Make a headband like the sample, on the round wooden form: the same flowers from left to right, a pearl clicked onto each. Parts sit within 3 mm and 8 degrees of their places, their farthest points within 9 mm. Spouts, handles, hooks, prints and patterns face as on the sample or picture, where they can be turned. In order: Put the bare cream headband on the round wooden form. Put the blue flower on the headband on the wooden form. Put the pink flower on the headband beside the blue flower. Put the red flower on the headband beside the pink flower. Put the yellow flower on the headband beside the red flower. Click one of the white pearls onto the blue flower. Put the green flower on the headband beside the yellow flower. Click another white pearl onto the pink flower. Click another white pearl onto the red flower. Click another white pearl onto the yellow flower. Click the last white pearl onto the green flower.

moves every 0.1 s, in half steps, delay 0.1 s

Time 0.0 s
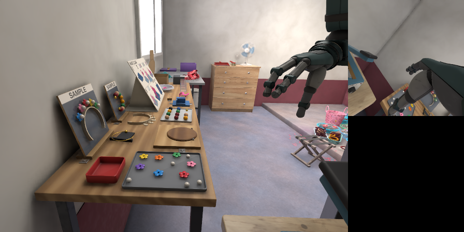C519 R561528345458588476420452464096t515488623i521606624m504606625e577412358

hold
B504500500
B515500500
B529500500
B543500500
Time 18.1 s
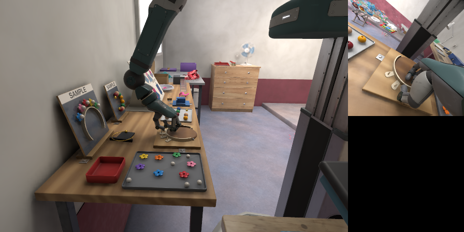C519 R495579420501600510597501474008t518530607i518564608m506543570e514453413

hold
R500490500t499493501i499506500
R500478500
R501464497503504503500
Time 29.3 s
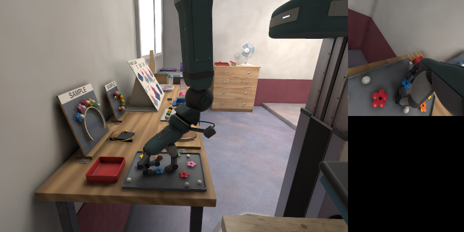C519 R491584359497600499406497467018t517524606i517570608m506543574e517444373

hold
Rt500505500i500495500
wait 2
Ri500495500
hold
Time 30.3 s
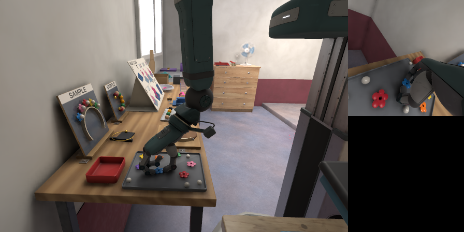C519 R491584359497600499406497467010t517528606i518563608m506543574e517444373

Rt500502500i500498500m500500498
R501500502m500500498
hold
hold
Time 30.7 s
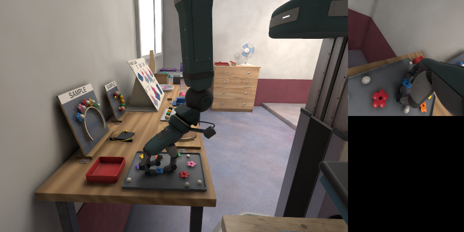C519 R492584359497600499406497467010t517528606i518563608m506543571e517444373

R500490500
R501476502
R501456513502502499500
R503444532504502498500
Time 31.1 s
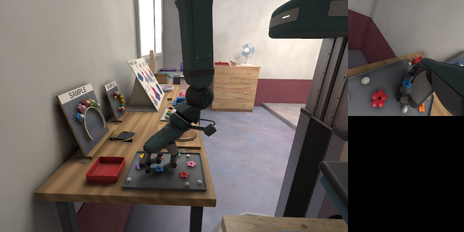C519 R492582360497600499406497467010t517528606i518563608m506543571e518442373

R505458561513498499500
R509480590522492499500
R510496603528488499500
R510500603528486499500
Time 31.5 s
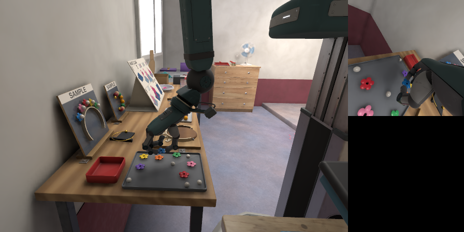C519 R493573372498600508406501465010t517528606i518563608m506543571e516432380

R509502605521496498500
R509504607514508498500
R507508591506514499500
R505512566502514499500
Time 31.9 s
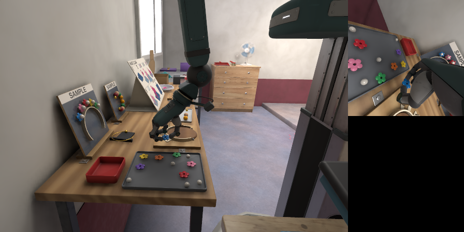C519 R495574394499597523407507463010t517528606i518563608m506543571e514432395

R503510536500510500500
hold
hold
hold
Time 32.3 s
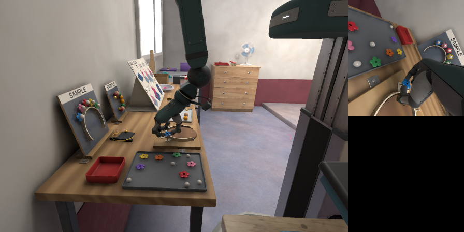C519 R496576402500597523405508470010t517528606i518563608m506543571e514434402

hold
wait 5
R500506500504494500500
R500512500507488501500
R500514500505492502500
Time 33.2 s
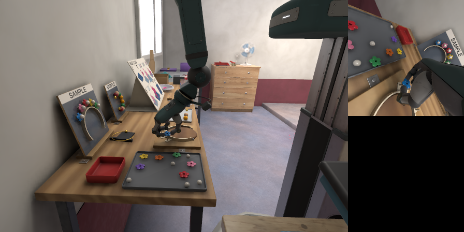C519 R496576403500597525405508469010t517528606i518563608m506543571e513434402

R500512500
R501508502
R500506500
R500504500
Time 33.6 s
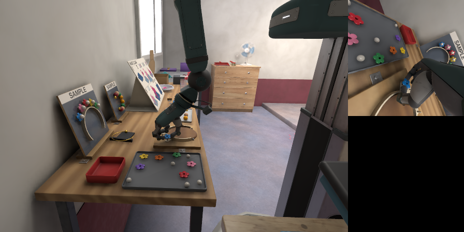C519 R496578403498596527406508465010t517528606i518563608m506543571e513437402

hold
hold
R500500500
Ri500499500
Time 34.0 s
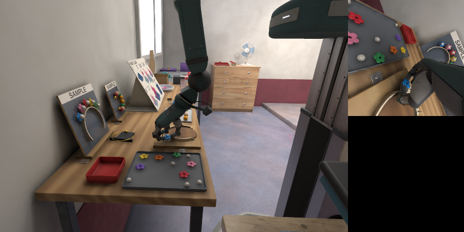C519 R496579403498596527406508465010t517528606i518563608m506543571e513437402

Rt500499500i500501500
Rt500496501i500503500
Rt499494501i499505500
Rt499495500
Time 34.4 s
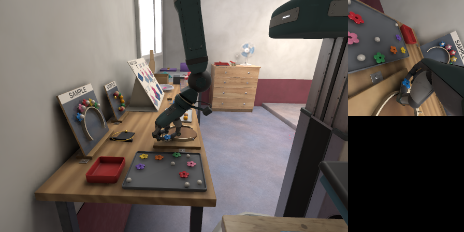C519 R496579403498596527406508465012t517527606i518565608m506543571e513437402

hold
hold
hold
hold
R500490500
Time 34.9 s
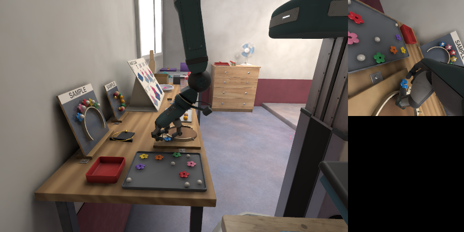C519 R496579403498596527406508465018t516522606i517569608m506543571e513437402

R501480497
R510474483500494500500t501502500i500501499m500500501
R523476462499492498500m500500502
R531484441492494497500m500500503
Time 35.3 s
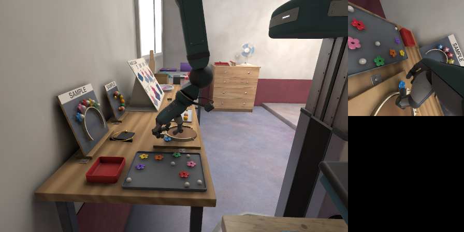C519 R497575400498596527407508463018t517523606i517569608m506543571e513434401

R540494426487500495500
R544498420484502494500
R543500418483502492500
R543502418487496495500
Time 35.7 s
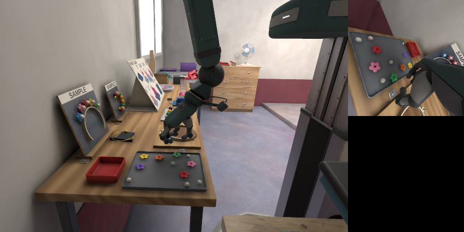C519 R506574385501598518408508462017t517524606i517570608m506543574e515432389

R541504423492488497500
R532506438497484499500
R524506455499486498500
R514504477
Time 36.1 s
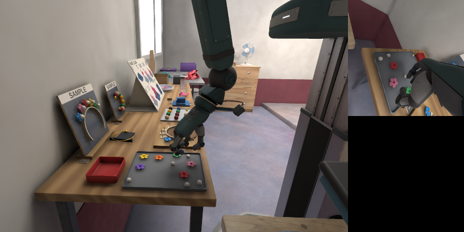C519 R513574371502599513412508454017t517524606i517570608m506543574e518433376

hold
R501500497
hold
hold
hold
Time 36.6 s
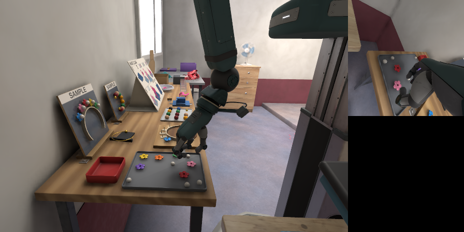C519 R514575369502599513412508452017t517524606i517570608m506543574e519434373

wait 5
R500514500
R500528500
R502536499
R500534500
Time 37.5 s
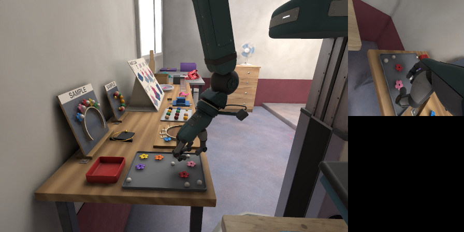C519 R514578369502599513412508452017t517524606i517570608m506543574e518437372

R500524500
R500514500
hold
R500502500
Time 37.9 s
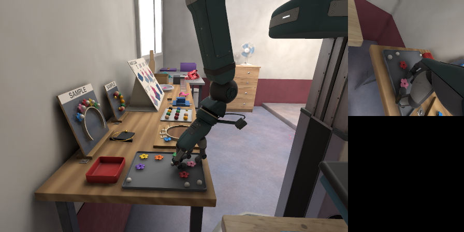C519 R514583369502599513412508452017t517524606i517570608m506543574e518442372

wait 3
R500502500
hold
Ri500501501
hold
hold
Rt500505500i500496501
hold
Ri500495500
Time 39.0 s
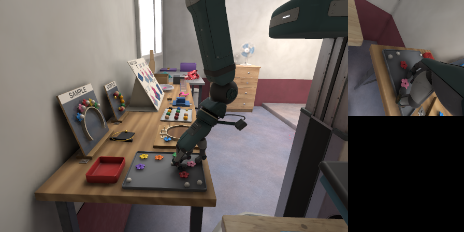C519 R514583369502599513412508452016t517525606i517569607m506543574e518442372

Ri501495500
Rt500499500i501495500
Rt500498499i500499499
Rm500500498
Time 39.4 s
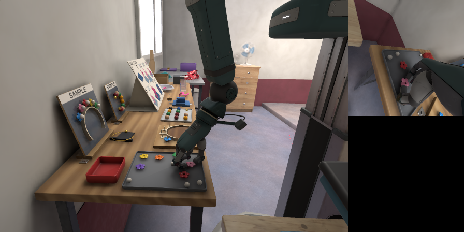C519 R514583368502599513412508452011t517528607i518566608m506543574e518442372

Rt500502499i500498499
Rt500502500m500500498
Rm500500498
hold
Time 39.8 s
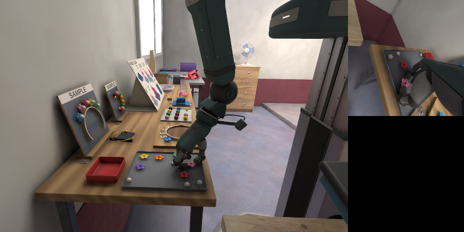C519 R514583368502599513412508452011t517528606i518565607m506543572e518443372

R501496502
R501484502
R496468506501502502500
R488450518500506500500
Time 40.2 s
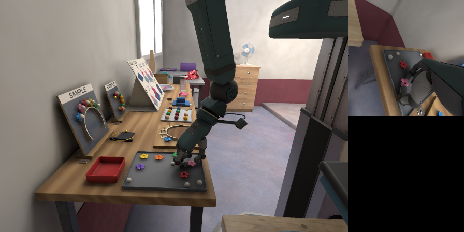C519 R514582369502599513412508452011t517528606i518564607m506543570e518441372

R477452538499516498500
R465472561497526497500
R458492575497532497500
R457498577496534495500
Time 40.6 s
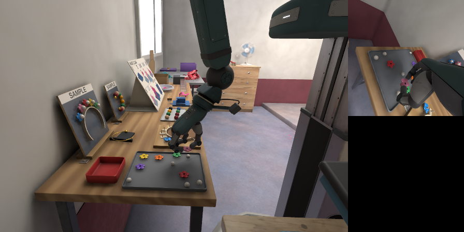C519 R510574376504599512408508462011t517528606i518564607m506543570e516432380

R457500577496534495500
R456500580496534495500
R455500587497534497500
R451500593497532499500
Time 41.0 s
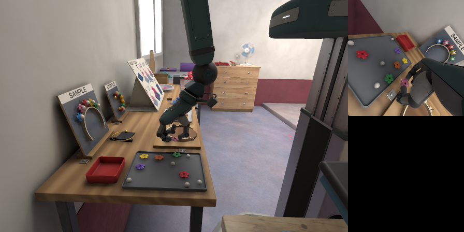C519 R501574392510599506402511486011t517528606i518564607m506543570e514430395

R455504587500526500500
R466508567500518500500
R480510544
R492506521501504502500
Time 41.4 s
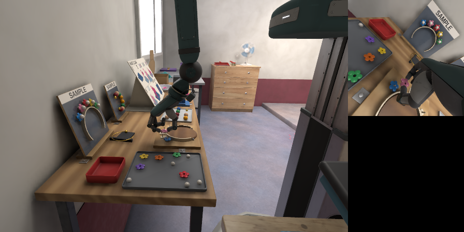C519 R492574408512599502401512505011t517528606i518564607m506543570e514431409

hold
R501498502500500500500
hold
hold
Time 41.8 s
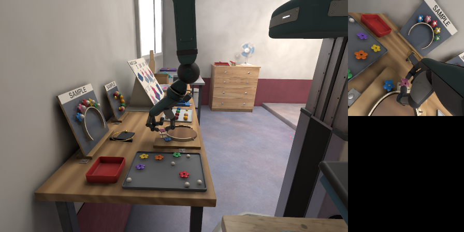C519 R491575411511599503401511507011t517528606i518564607m506543570e514431411

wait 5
R500506500
R499512498
R499516498
R500514500
